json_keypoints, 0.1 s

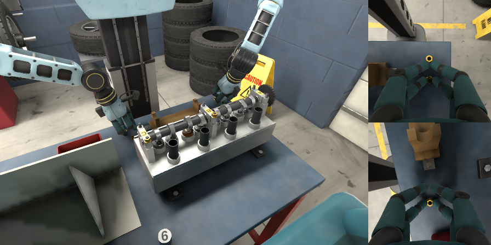R 247 -121 20, 5 27 -96, 99 -16 0, 3, tips 19 -11 130, 19 9 129, -19 13 131, -19 -12 131. L 251 269 22, -40 0 -92, -1 100 0, 0, tips 19 9 129, 19 -7 128, -19 -12 130, -19 13 130. Base. Camera 800 -191 509, -66 35 -66, 47 89 0
{"right": {"points": [241.8, -153.6, 135.6, 235.7, -118.8, 20.3, 258.9, -122.6, 20.4], "thumb": [18.6, -10.8, 129.6], "index": [18.6, 8.9, 128.9], "middle": [-18.6, 13.4, 130.5], "ring": [-18.6, -12.1, 130.5]}, "left": {"points": [299.3, 268.6, 132.1, 251.3, 278.7, 22.1, 251.5, 258.7, 22.0], "thumb": [18.6, 8.6, 128.7], "index": [18.6, -7.4, 128.2], "middle": [-18.6, -12.1, 130.1], "ring": [-18.6, 12.6, 130.2]}, "base": [0.0, 0.0, 0.000]}

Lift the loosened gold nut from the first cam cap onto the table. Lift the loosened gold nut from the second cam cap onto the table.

{"right": {"points": [242.6, -151.6, 135.3, 238.2, -117.1, 20.0, 257.9, -120.3, 20.0], "thumb": [18.6, -2.0, 126.5], "index": [18.6, -3.4, 123.8], "middle": [-18.6, -3.6, 123.5], "ring": [-18.6, 3.9, 123.5]}, "left": {"points": [299.9, 269.3, 130.7, 251.8, 279.3, 20.8, 251.9, 259.3, 20.7], "thumb": [18.6, 2.1, 126.1], "index": [18.6, 2.8, 123.0], "middle": [-18.6, 3.8, 123.1], "ring": [-18.6, -3.8, 123.3]}, "base": [-0.1, 0.0, 0.000]}
